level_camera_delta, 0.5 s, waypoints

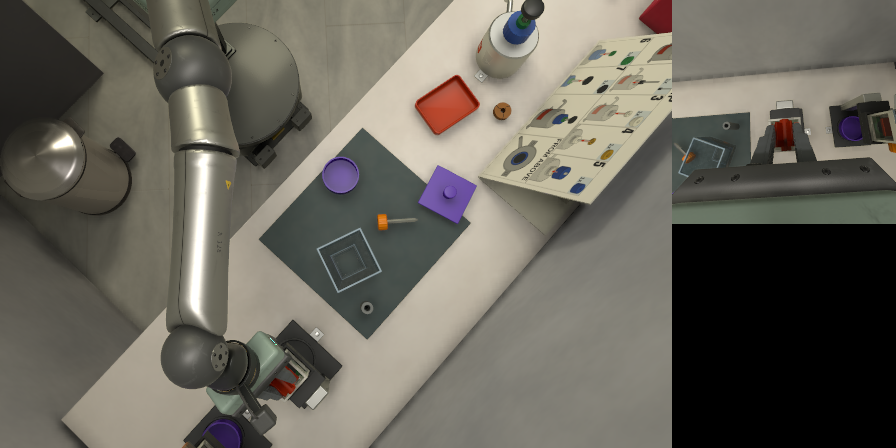R -91 814 -157, 36 88 -32, -67 0 -74, 23. Camera 1072, -1 99 11, 100 1 0

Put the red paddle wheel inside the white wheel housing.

R499508500500500500494
